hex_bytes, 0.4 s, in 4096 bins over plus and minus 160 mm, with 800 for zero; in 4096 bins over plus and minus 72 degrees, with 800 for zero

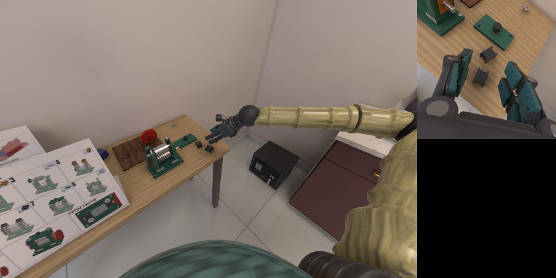R 21 457 564, -62 72 33, 42 -5 91, 55. Camera 1360, 0 65 76, 100 0 0

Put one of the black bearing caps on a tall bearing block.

6BF85B9237C18728A8828
